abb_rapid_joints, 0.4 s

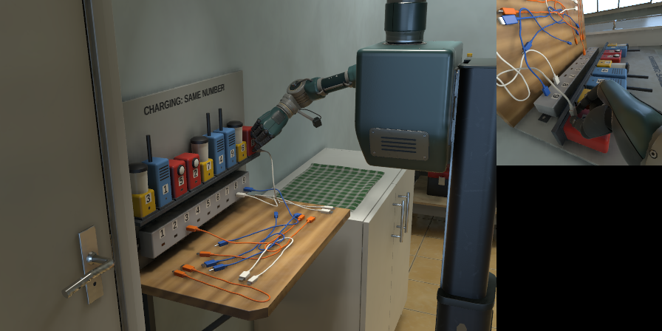R joints 77 75 -95 70 -32 54 34, 573 -433 183, 68 4 -73, -12 99 -6, 0, tips 18 38 123, 16 59 125, 6 45 62, -10 43 56, -22 42 51. Torso joints 821. Base. Camera -145 1043 625, 43 -85 -29, -90 -44 -3
MoveAbsJ [76.7,75.2,-95.4,70.2,-31.7,54.2,34.2], vmax, fine, tool0;
g_MoveTo 0.0;
Set_thumb [17.9,37.7,123.1];
Set_index [16.1,58.7,125.3];
Set_middle [6.4,44.8,62.4];
Set_ring [-9.7,43.2,56.0];
Set_little [-21.7,41.7,50.7];
Set_torso [820.8];
Set_base [0.0,0.0,0.0];

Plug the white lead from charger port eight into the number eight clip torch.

MoveAbsJ [76.6,75.3,-95.3,70.4,-31.5,54.0,33.8], vmax, fine, tool0;
g_MoveTo 2.1;
Set_thumb [19.1,36.3,123.3];
Set_index [15.5,62.1,125.6];
Set_middle [6.3,44.8,62.8];
Set_ring [-9.8,43.3,55.8];
Set_little [-21.5,41.5,51.1];
Set_base [0.3,-0.1,0.0];
